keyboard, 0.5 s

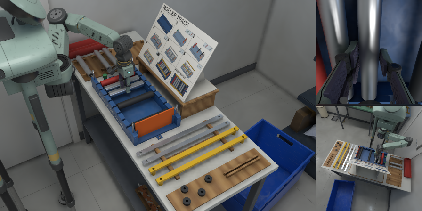R -145 1015 1211, 0 100 1, 52 0 -85, 31. Base. Camera 1076, 1 68 73, 100 -1 0

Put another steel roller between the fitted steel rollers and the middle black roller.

> f1 z15
